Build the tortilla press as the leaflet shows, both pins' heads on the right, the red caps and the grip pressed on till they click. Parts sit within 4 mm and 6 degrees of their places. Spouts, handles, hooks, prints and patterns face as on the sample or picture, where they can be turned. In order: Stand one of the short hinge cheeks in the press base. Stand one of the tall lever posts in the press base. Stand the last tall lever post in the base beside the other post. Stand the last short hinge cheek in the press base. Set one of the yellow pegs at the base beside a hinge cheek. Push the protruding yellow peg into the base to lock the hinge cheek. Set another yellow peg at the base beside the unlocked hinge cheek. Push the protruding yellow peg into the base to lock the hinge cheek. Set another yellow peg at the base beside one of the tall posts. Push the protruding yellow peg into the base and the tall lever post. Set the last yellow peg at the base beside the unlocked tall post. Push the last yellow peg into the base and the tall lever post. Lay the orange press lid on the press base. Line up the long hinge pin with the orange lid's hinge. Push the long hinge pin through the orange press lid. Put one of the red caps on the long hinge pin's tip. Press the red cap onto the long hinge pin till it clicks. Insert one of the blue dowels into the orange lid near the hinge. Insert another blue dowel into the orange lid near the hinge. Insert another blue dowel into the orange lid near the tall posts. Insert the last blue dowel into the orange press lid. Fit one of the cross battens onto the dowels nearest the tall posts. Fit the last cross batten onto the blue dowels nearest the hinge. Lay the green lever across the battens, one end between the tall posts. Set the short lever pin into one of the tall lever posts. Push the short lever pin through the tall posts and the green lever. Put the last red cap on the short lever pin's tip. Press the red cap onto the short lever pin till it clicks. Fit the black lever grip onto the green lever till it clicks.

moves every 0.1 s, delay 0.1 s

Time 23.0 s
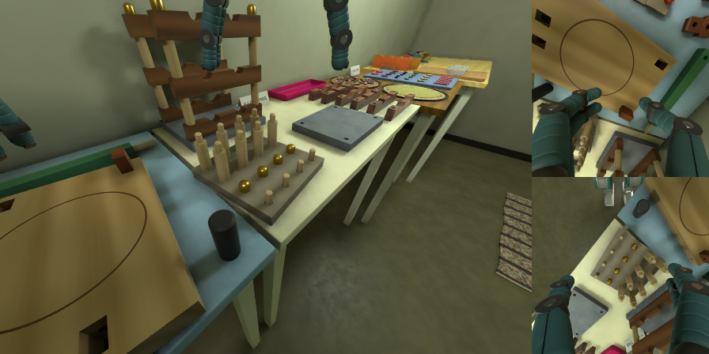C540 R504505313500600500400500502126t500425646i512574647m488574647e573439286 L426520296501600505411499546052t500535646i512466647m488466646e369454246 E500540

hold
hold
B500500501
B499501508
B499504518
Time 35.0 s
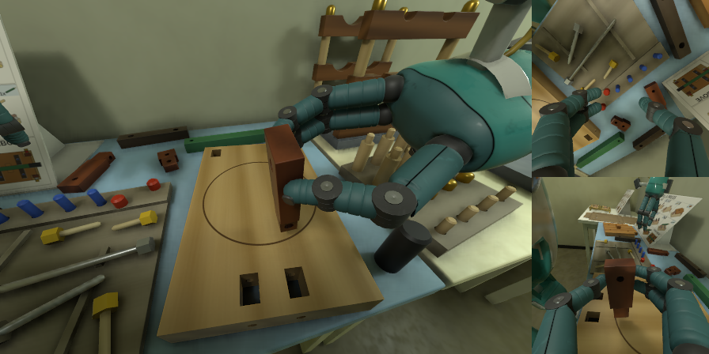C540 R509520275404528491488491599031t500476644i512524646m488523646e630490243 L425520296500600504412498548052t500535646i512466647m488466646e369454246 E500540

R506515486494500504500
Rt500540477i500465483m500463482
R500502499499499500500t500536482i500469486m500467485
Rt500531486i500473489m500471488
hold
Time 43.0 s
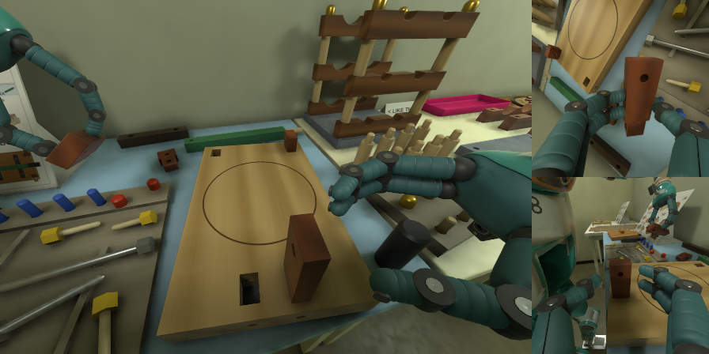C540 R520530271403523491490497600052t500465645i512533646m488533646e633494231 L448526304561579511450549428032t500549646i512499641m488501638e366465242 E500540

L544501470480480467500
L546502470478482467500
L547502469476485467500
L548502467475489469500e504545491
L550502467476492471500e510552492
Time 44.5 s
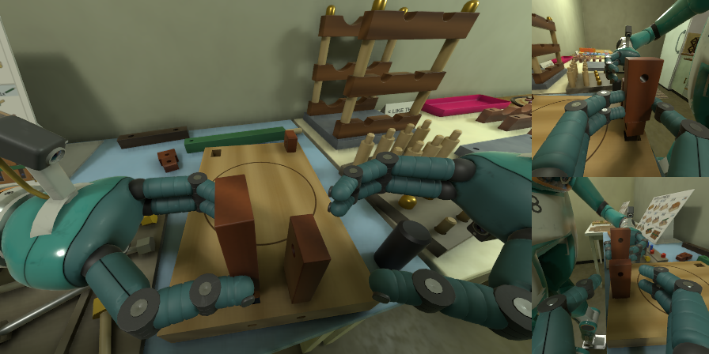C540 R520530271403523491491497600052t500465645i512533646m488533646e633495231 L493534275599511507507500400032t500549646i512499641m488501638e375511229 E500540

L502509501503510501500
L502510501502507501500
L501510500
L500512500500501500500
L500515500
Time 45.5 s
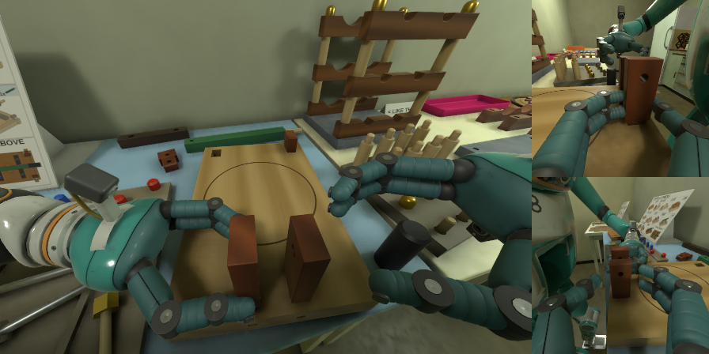C540 R520530271403523491491497600052t500465645i512533646m488533646e633495231 L494545275599511497496502400032t500549646i512499641m488501638e381517231 E500540

hold
L499507500
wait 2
L499504500
L499501500
L499500500
hold
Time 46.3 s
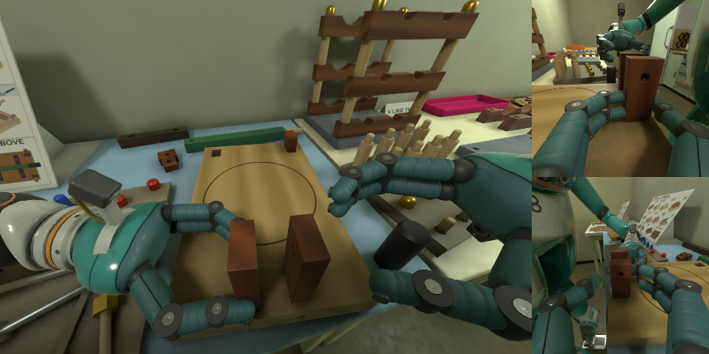C540 R520530271403523491491497600052t500465645i512533646m488533646e633495231 L494545275599512497497502400032t500549646i512499640m488501638e381517231 E500540

hold
hold
Lt500494501i500493505m500504500
Lt500516499i500488508m500487509
Lt500522497i500486508m500485509
Lt500525495i500493504m500481509
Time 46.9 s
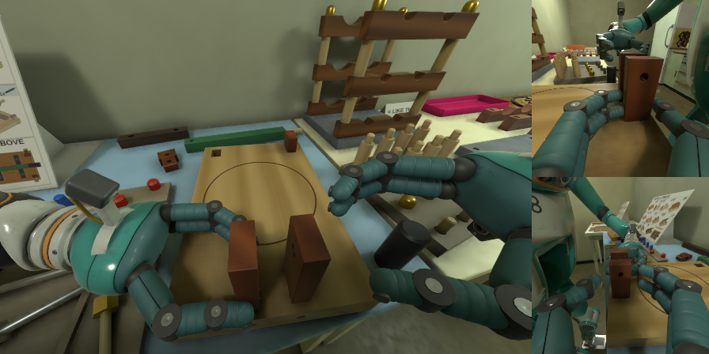C540 R520530271403523491491497600052t500465645i512533646m488533646e633494231 L493545275599512497497503400059t500565645i512488648m488490646e381517231 E500540

L501500500t500505499i500502499m500495503
Lt500492501i500506497m500505499
Lt500486503m500509497
Lt500490502i500504499
Lm500504499
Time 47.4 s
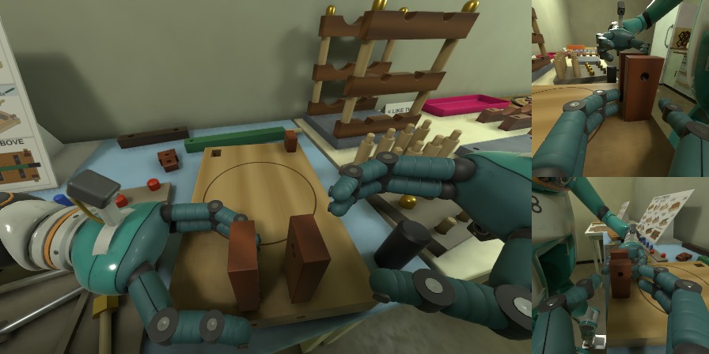C540 R520530271403523491491497600052t500465645i512533646m488533646e633495231 L494545275599512497497503400049t500559645i512493646m488492646e381517231 E500540

Li500501500
hold
Lt500499500
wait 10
L491498500e494494498
L484496501e490490495
L488496501
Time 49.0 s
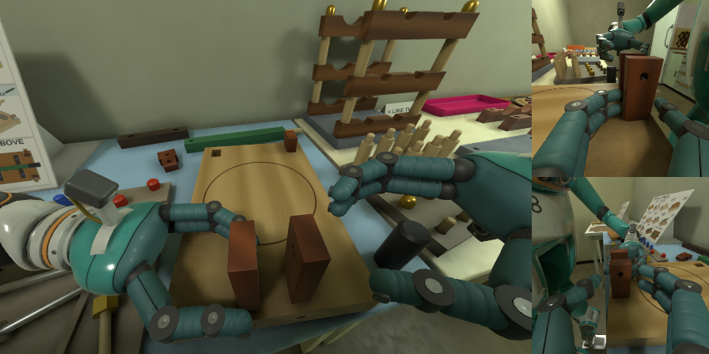C540 R520530271403523491491497600052t500465645i512533646m488533646e633495231 L490544275599512497497503400046t500557646i512494646m488494646e379515230 E500540

L496498500
hold
hold
L489494500499500501500t500479500i500482501m500482501
L477489502495499503500t500478500i500472501m500472501
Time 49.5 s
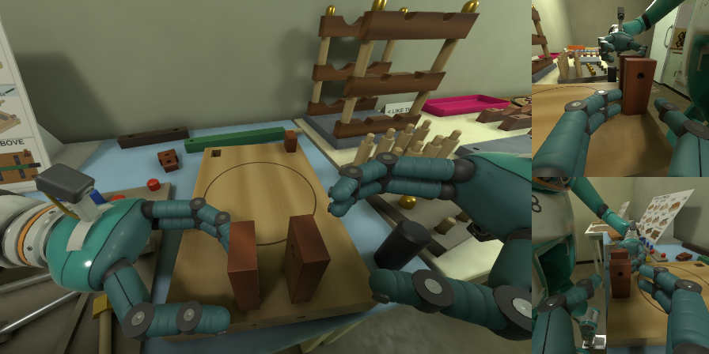C540 R520530271403523491491497600052t500465645i512533646m488533646e633495231 L489544275599512497497502400046t500557646i512494646m488494646e377513229 E500540

L465488511484498510500e479466502
L459490522473497517500
L462494531467494521500
L469497536466490523500i500498500
L475498536466488524500
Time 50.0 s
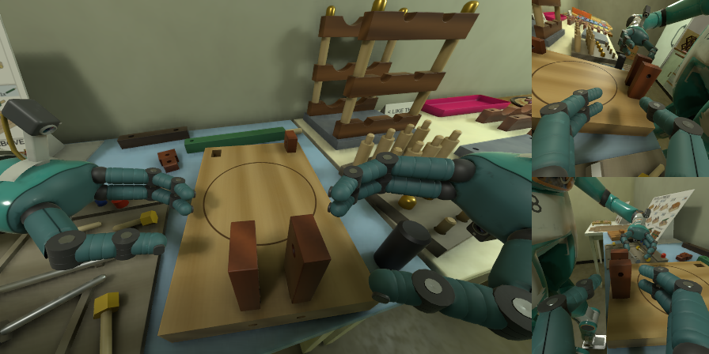C540 R520530271403523491491497600052t500465645i512533646m488533646e633495231 L468539287591540494513457411052t500535646i512466647m488466647e369489239 E500540

L477499535467485524500
L479499534469482525500
L480499534471480526500
L481499534473477526500
L482499535475475526500
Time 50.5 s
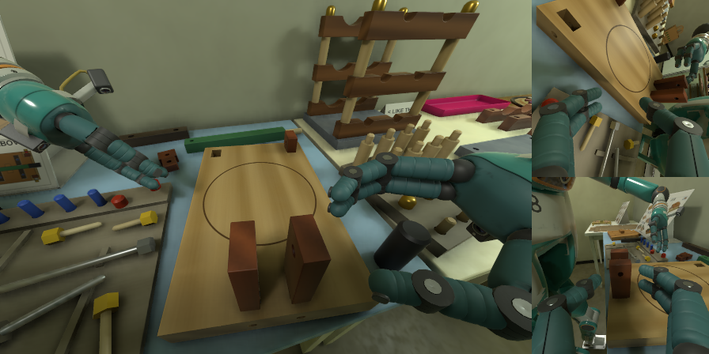C540 R520530271403523491491497600052t500465645i512533646m488533646e633495231 L457539304571570491558434452052t500535646i512466647m488466647e374471256 E500540

L483498536478473526500
L483498537480472526500
L482499539483470526500
L482500543486469526500e536484533
L481504547489468525500e542489534
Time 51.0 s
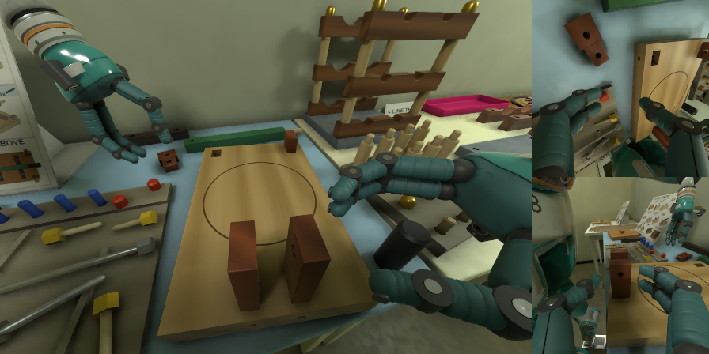C540 R520530271403523491491497600052t500465645i512533646m488533646e633495231 L446538325538592488592464516052t500535646i512466647m488466647e390462273 E500540

L481509548492471523500
L488518534495481515500
L495523517498491507500
L498518505500497503500
hold
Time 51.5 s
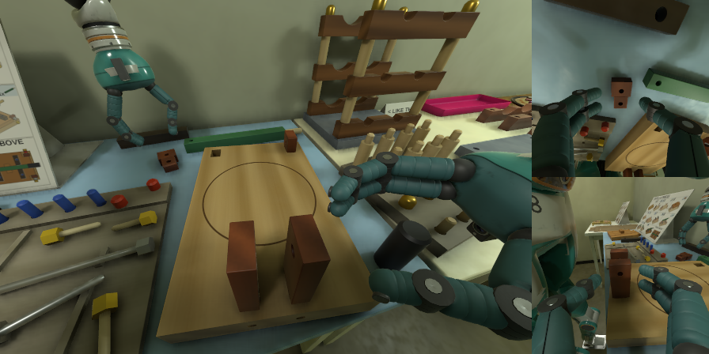C540 R520530271403523491491497600052t500465645i512533646m488533646e633495231 L439546342515598486585494552052t500535646i512466647m488466647e406465283 E500540

hold
hold
hold
hold
L502508499t500496499i500503499m500503499
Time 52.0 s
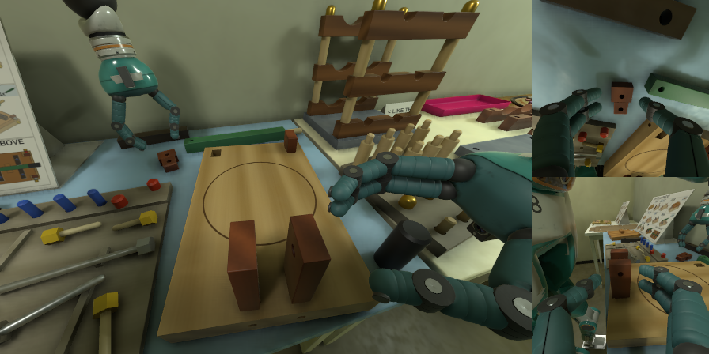C540 R520530271403523491491497600052t500465645i512533646m488533646e633495231 L439547342515598487586494551052t500535646i512466647m488466647e406465283 E500540

L504515498500499499500t500485497i500511498m500512498
L504516498t500496499i500503499m500503499
L503513499t500485496i500512498m500512498
L503513498t500505501i500497501m500497501
L502512498
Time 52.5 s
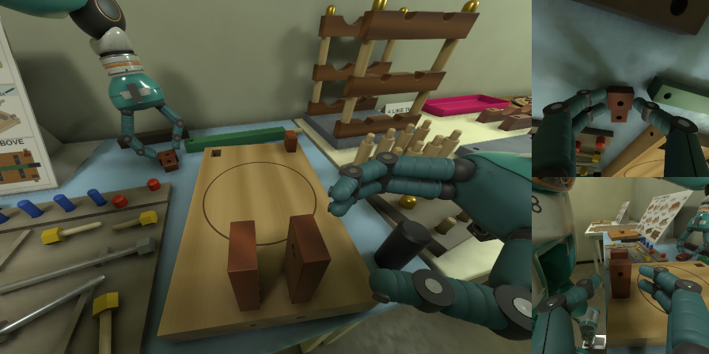C540 R520530271403523491491497600052t500465645i512533646m488533646e633495231 L441554341516598487585493552031t500523643i512475645m488475645e407470284 E500540

L501508499t500510503i500494502m500494502
L500505500i500497501
Lt500502501m500499500
L499502500
Lt500496500i500503501m500505500
Lt500494500i500504501m500505500
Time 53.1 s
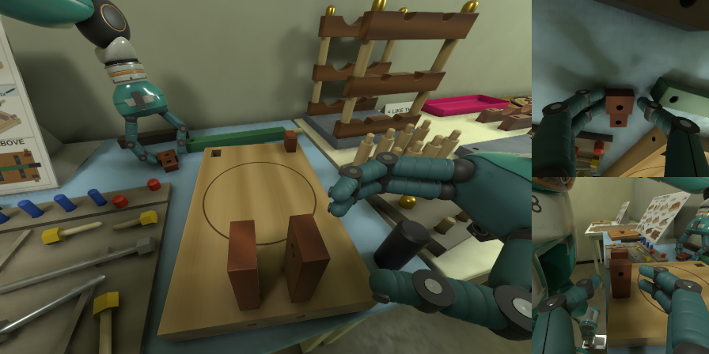C540 R520530271403523491491497600052t500465645i512533646m488533646e633495231 L441556341515598487585493552044t500532646i512471646m488470647e407471284 E500540

Lm500505500
Lt500494500i500505500m500505500
Lt500499500i500505500m500501500
hold
Lt500489497i500507499m500508498
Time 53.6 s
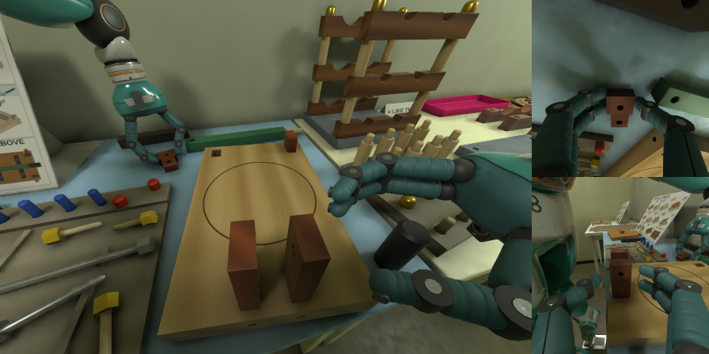C540 R520530271403523491491497600052t500465645i512533646m488533646e633495231 L441556341515598487585494552036t500528646i512474646m488474647e407471284 E500540

Lt500470487i500520493m500523492
Lt500456474i500533486m500535484
Lt500455470i500537482m500538481
Lt500456472m500539481
hold
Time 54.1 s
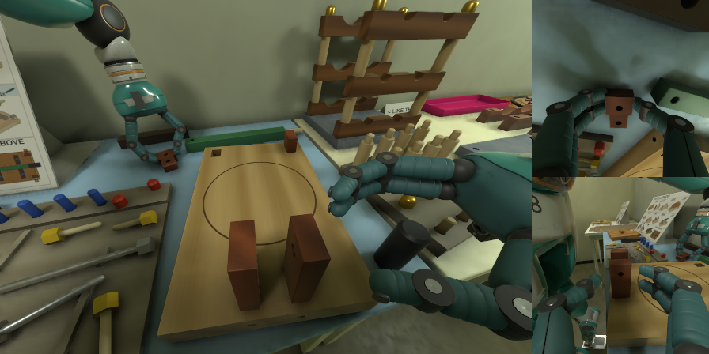C540 R520530271403523491491497600052t500465645i512533646m488533646e633495231 L441556341515598487585494552031t500523644i512475646m488475646e407471284 E500540

hold
L501490500
L502479499501502498500
L506472498504511491500t500459475i500536484m500538482e486484494
L511474495507521484500t500463480i500532487m500534485
L513480495510527479500t500466483i500530488m500531487
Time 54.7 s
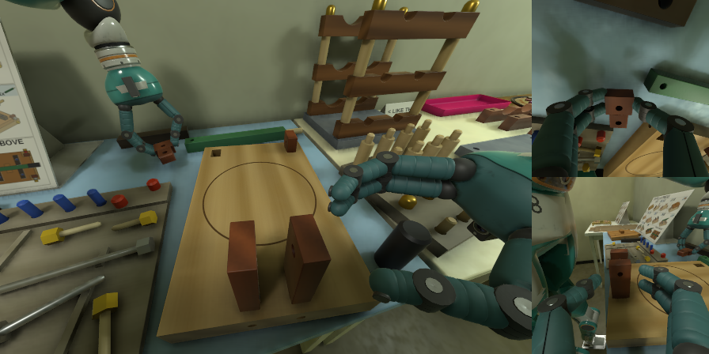C540 R520530271403523491491497600052t500465645i512533646m488533646e633495231 L444546340526596490591480537031t500523644i512475646m488475647e401466281 E500540

L513487495512529477500t500462479i500533486m500535484
L513490495516529476500t500459475i500536483m500538482
L512490496519528477500t500457473i500538482m500539480
L511491496521527478500
L512492496522525478500
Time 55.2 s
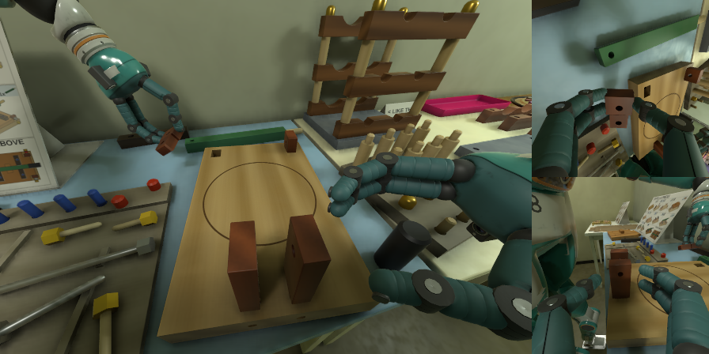C540 R520530271403523491491497600052t500465645i512533646m488533646e633495231 L451540338556583495581444482031t500523644i512475646m488475646e391474273 E500540

L512494495524523478500
L512493496527522478500e490523486
L512493496529520479500
L512493495531517480500
L513493495532515480500
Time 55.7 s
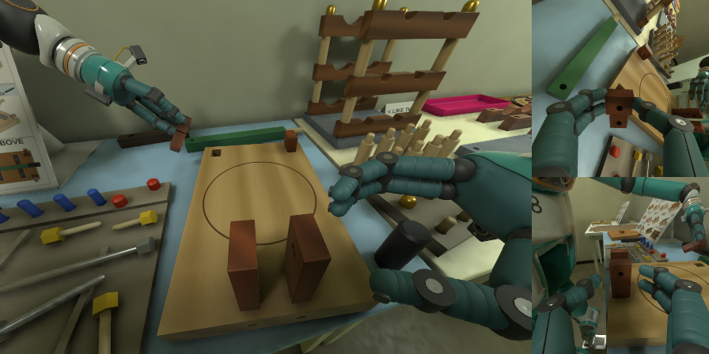C540 R520530271403523491491497600052t500465645i512533646m488533646e633494231 L458535336583556501539444427031t500523644i512475646m488475646e386487265 E500540

L515494495533513481500
L518494495534511481500
L520495494533508482500
L517505494524505488500e511527491
L514513496514502493500e511518495
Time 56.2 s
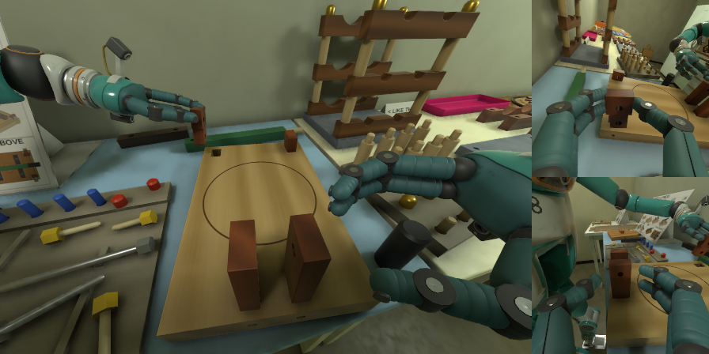C540 R520530271403523491491497600052t500465645i512533646m488533646e633494231 L468532332597522507509494401031t500523644i512475646m488475646e390505259 E500540

L508510498506501497500t500459476i500536483m500538482
L503505499502500499500t500464481i500532486m500534485
Lt500469485i500528489m500530488
hold
L500500500
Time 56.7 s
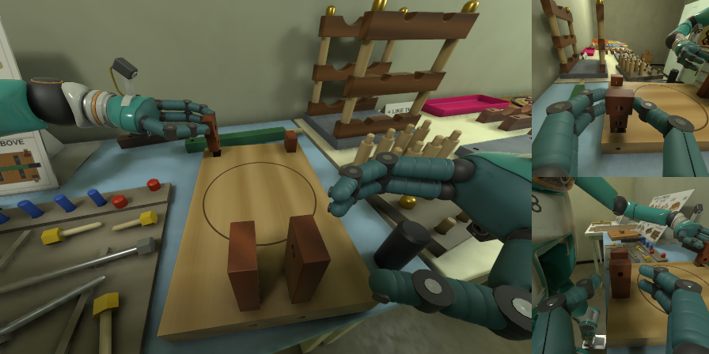C540 R520530271403523491490497600052t500465645i512533646m488533646e633495231 L470535332598519508508500400032t500523644i512475646m488475647e392508258 E500540

L500505499501497501500
L501510498502495501500
L500511498
L500510500
L501512500500499500500
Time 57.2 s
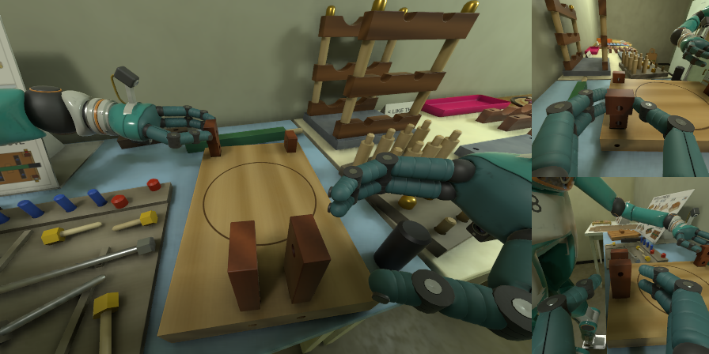C540 R520530271403523491491497600052t500465645i512533646m488533646e633495231 L470539332597520513513502401032t500523644i512475646m488475647e391510256 E500540

L500516500t500466484i500530488m500531487
L500520499t500462480i500533485m500535484
L500520499t500459476i500536483m500538481
L500520500t500457474i500538482m500539480
L500519500
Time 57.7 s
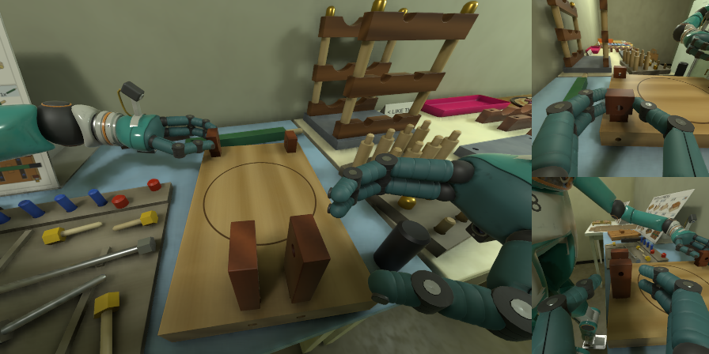C540 R520531271403523491491497600052t500465645i512533646m488533646e633495231 L470544332597519514514502401031t500523644i512475646m488475646e394514255 E500540

L500514499
hold
hold
L500504499t500466483i500530488m500531487
L500501499t500487496i500511497m500511497
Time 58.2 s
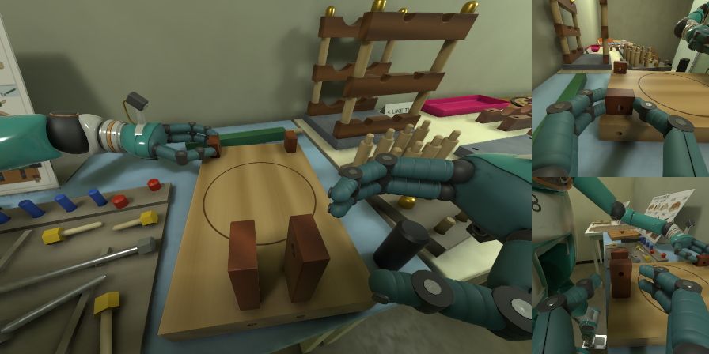C540 R520531271403523491491497600052t500465645i512533646m488533646e633495231 L470547332597519514514502401032t500523644i512475646m488475646e395514255 E500540

Lt500501500i500499500m500499500
L500500500t500502500i500498500m500498500
L499494499t500503500i500497500m500497500
L497486499t500503500i500497500m500497500
L496478498t500507500i500494500m500495500
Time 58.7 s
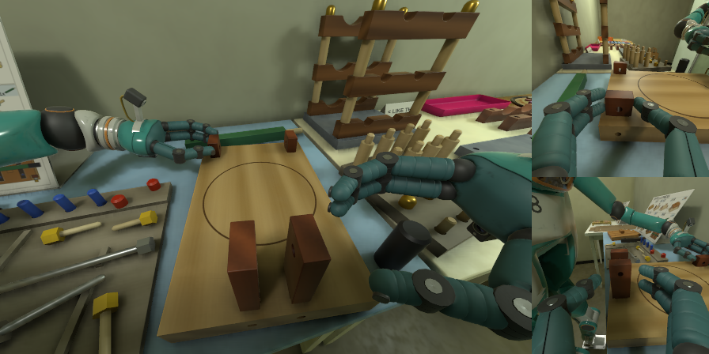C540 R520530271403523491491497600052t500465645i512533646m488533646e633495231 L469544331597520514514501401039t500527645i512471646m488471647e393513255 E500540

L495474495502501501500i500496500e483484497
L490475484510503506500t500505501
L485480474519505512500m500499500
L482489472527508517500
L480496476532511520500
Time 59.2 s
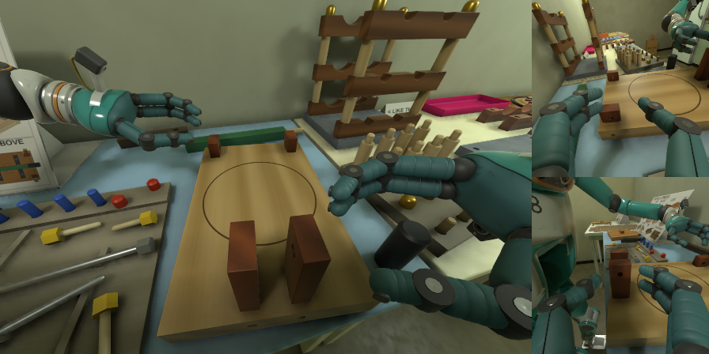C540 R520530271403523491490497600052t500465645i512533646m488533646e633495231 L462532321592536514500535406049t500534646i512468646m488468647e379502247 E500540

L481500479533514521500
L482501482532516521500
L483502484531518521500e486476491
L484502485529520521500
L485501485528522522500
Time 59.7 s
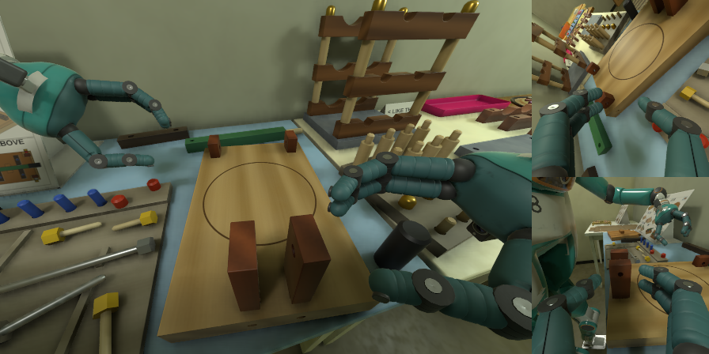C540 R520530271403523491491497600052t500465645i512533646m488533646e633495231 L452533311576563514452571448049t500534646i512468646m488468647e370490240 E500540

L485502485526524522500
L485501486524526522500
L485502486522528522500
L486502485521529521500
L486502485519531521500
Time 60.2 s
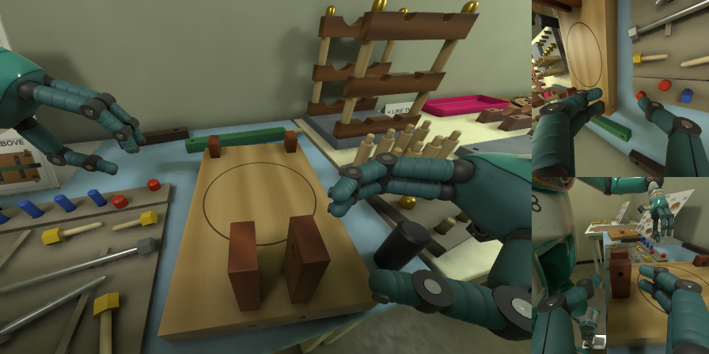C540 R520530271403523491491497600052t500465645i512533646m488533646e633495231 L445534304555583513416554507049t500534646i512468646m488468647e366480239 E500540

L485502486517532521500
L485502486514533521500
L485502485512534521500
L485502484510535521500
L483503483507536520500
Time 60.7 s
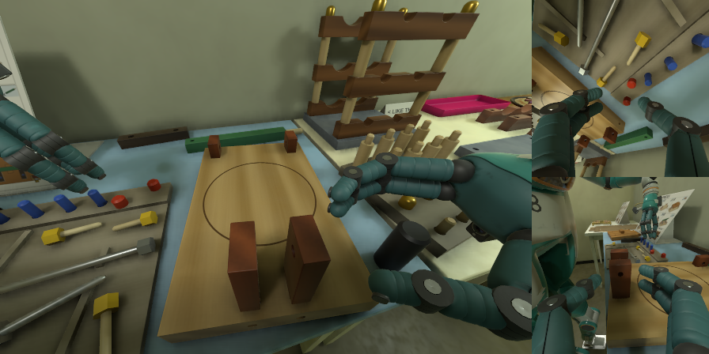C540 R520530271403523491490497600052t500465645i512533646m488533646e633495231 L436536296526596511428511569049t500534646i512468646m488468647e366474240 E500540

L482504483505536520500
L480508481503536520500
L480513480501535519500
L484520485499525513500
L490524491499513507500
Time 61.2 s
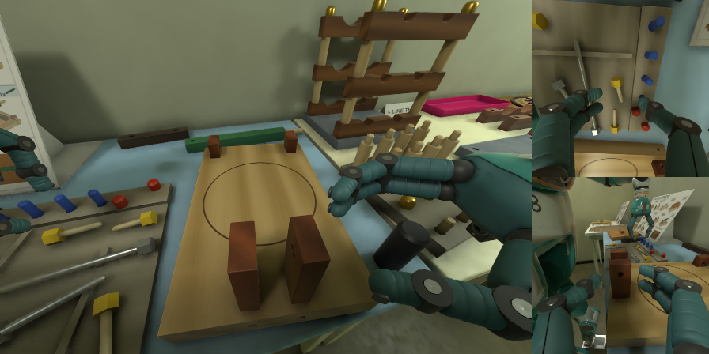C540 R520530271403523491491497600052t500465645i512533646m488533646e633495231 L425542286498600508482492598049t500534646i512467646m488468647e366473240 E500540

L495517496
hold
hold
hold
L500504501t500491500i500508500m500508500
L500508502t500497500i500502500m500502500
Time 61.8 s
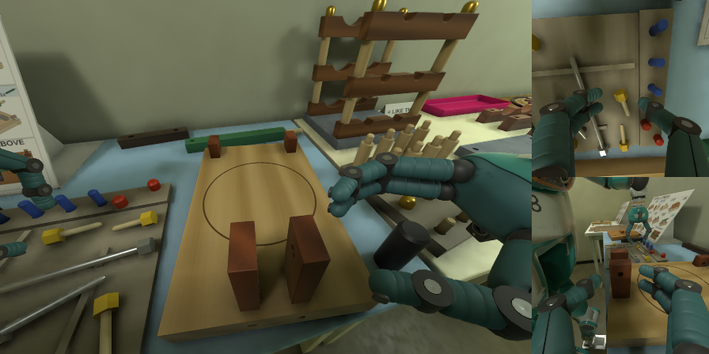C540 R520530271403523491491497600052t500465645i512533646m488533646e633495231 L424547285496600508486492599047t500532646i512469646m488469647e366475240 E500540

L501510501t500490498i500507499m500508499
L501510501t500494500i500504500m500505500
L500509501t500495500
L500508501i500503501m500504501
L499508500t500497499i500502500m500502499
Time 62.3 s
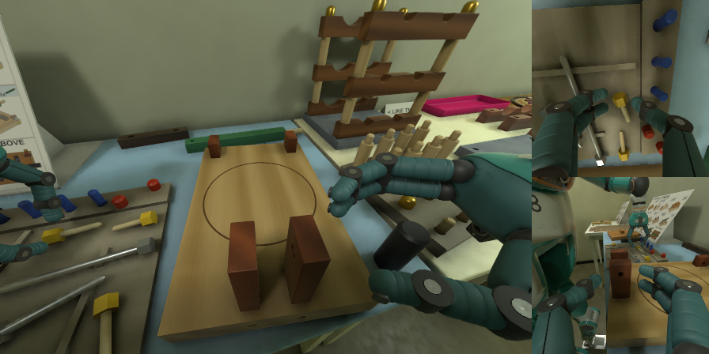C540 R520530271403523491491497600052t500465645i512533646m488533646e633495231 L424552286496600508486492599031t500523645i512475646m488476647e367478240 E500540

L499508500t500488496i500508498m500509497
L500508501t500500501i500502500m500501500
L500507501t500503501
hold
L500503500m500497501
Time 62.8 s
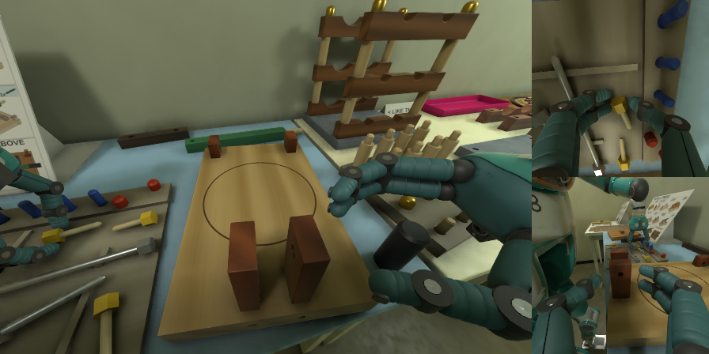C540 R520530271403523491491497600052t500465645i512533646m488533646e633495231 L424555286496600508486492599025t500522645i512479646m488481645e367480240 E500540

Lm500496501
Li500498501m500496502
L500503500500500500500t500496500i500502501m500500502
Lt500495500i500503501m500502501
Li500503501m500502501
Lt500495500i500504500m500503501
Lt500495500i500504500m500503501
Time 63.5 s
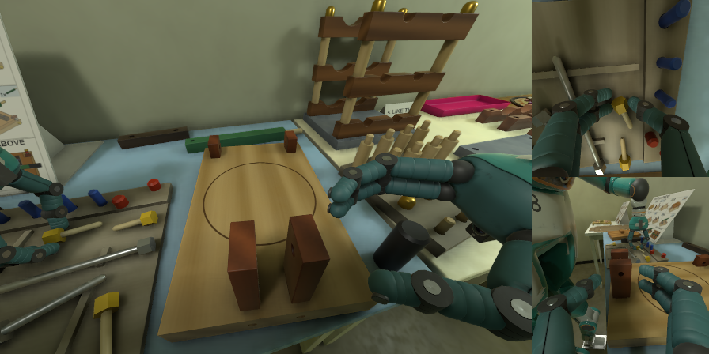C540 R520531271403523491491497600052t500465645i512533646m488533646e633495231 L424555286496600507486493599020t500519645i512481646m488483646e367480241 E500540

Lt500501500i500504500m500498501
Li500504501
Li500504501
Li500505500
Li500505500
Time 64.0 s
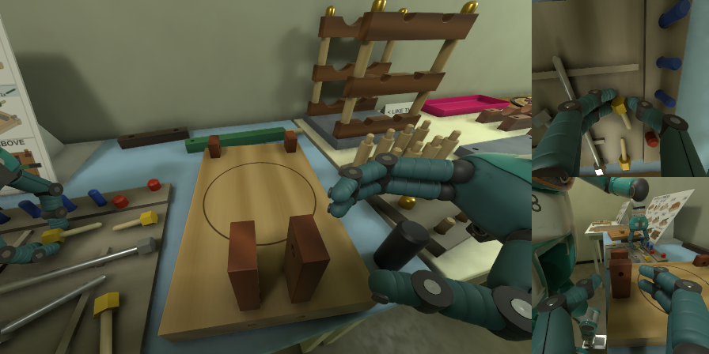C540 R520530271403523491491497600052t500465645i512533646m488533646e633495231 L424555286496600507486493599018t500519646i512487647m488482646e367480240 E500540

Li500505500
Li500505500
Li500505500m500498501
Lt500496499i500503499m500501500
Lt500487495i500508496m500508498
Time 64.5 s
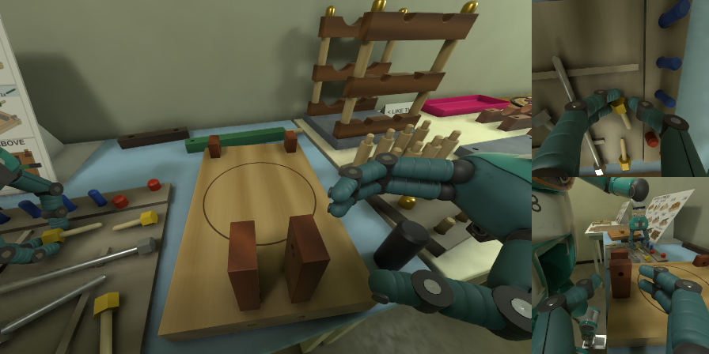C540 R520530271403523491491497600052t500465645i512533646m488533646e633495231 L424555286496600507486493599014t500519645i512494647m488482645e367480240 E500540

Lt500479491i500513493m500514496
Lt500480491i500513493m500516495
Lt500484492m500517494
Li500505498m500519494
Li500503499m500519493
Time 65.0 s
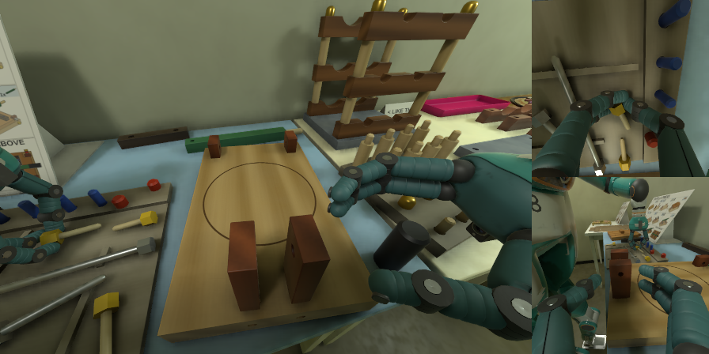C540 R520530271403523491491497600052t500465645i512533646m488533646e633495231 L424555286496600507486492599001t500511643i512503642m488483645e367480240 E500540

hold
Lt500485493
hold
R500501503500500499500t500504500i500496500m500496500 L500500501
R503504515500500497500t500512500i500489500m500488500 L500490501
R506508529500500493500i500489500 L501477504500501500500
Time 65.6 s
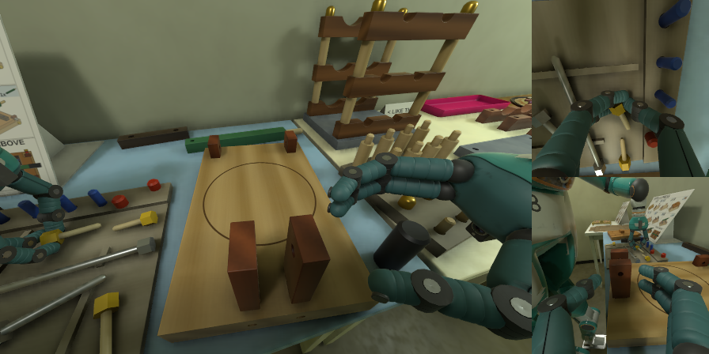C540 R521531272403524491490497600048t500467645i512532646m488532646e632494233 L424554286496600507486493599001t500511643i512503642m488483645e367479240 E500540

R508510542501500483500t500502500i500498500m500498500e492489531 L507467516500504499500t500484492i500503499m500521492
R509512552502499473500t500501500i500499500m500499500e487476544 L515466529499507498500
R509514557503499464500t500501500i500499500m500499500e480472553 L522475542498511497500
R509513560505500459500t500507499i500495499m500495499e470475556 L526485552498514496500
R509516560504501456500t500501500i500499500m500500501e459478560 L528500554498516495500
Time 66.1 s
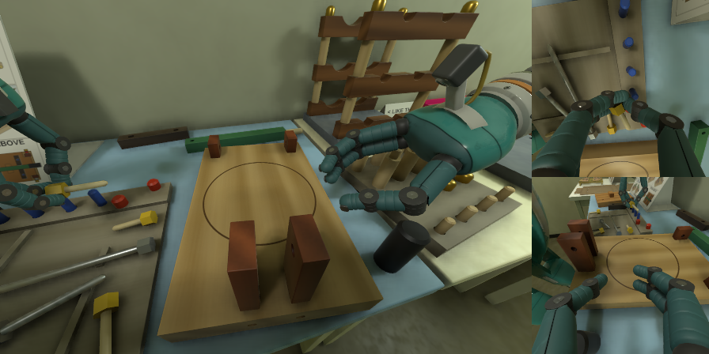C540 R526538297424564492488498599033t500475645i512525646m488524646e623484257 L431539301501600506499494600001t500511643i512503643m488483646e374479254 E500540

R508513561505501456500t500503500i500498500m500498500e448475561 L528505555500517495500
R507516560505500460500t500500501e439479555 L526519550500516495500
R505520557504500465500t500502500 L525530544500513496500
R500524541503500476500t500499500 L522532531501509497500
R494526522501500487500 L519529518501505499500i500502499m500522491
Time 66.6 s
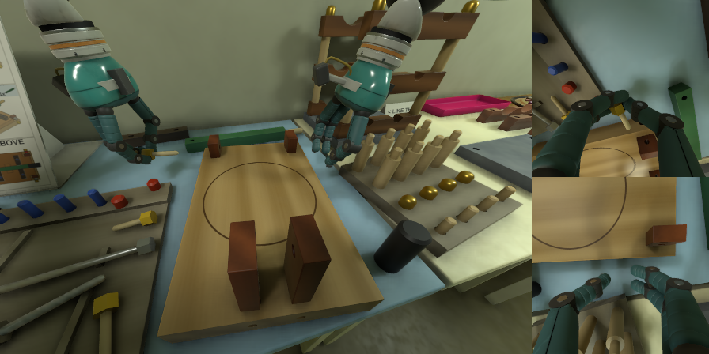C540 R531549331488599498488500599027t500478645i512522646m488522646e593477282 L447550328511599501527496596001t500511643i512503643m488483646e393488271 E500540

R495518508501500495500t500499500 L511517507
R497507501 L504506501501500500500
R499502499
hold
Li500501500
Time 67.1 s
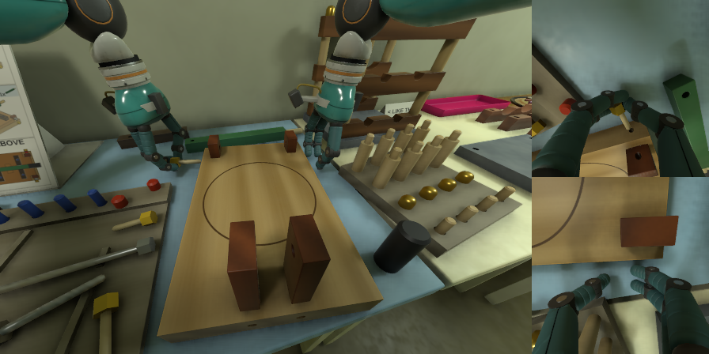C540 R530553333492600499488500599028t500477645i512522646m488522646e588479284 L450554330511599502528495596001t500511643i512503643m488483646e396491272 E500540

hold
R498500500 L502501501500500499500
R493500500 L505503502500500497500
R492500500 L508504503500499497500
R495500500 L510502502
